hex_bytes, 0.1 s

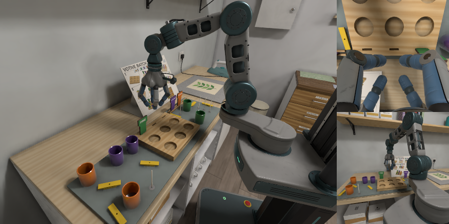R -51 364 679, -2 100 0, -98 -2 -21, 41, tips 0 -30 157, 30 0 157, 0 30 157, -30 0 157. Camera 520, 2 52 86, 100 -5 0

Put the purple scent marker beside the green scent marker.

73373E80680B80780BC00800800800800800800800800800800800800
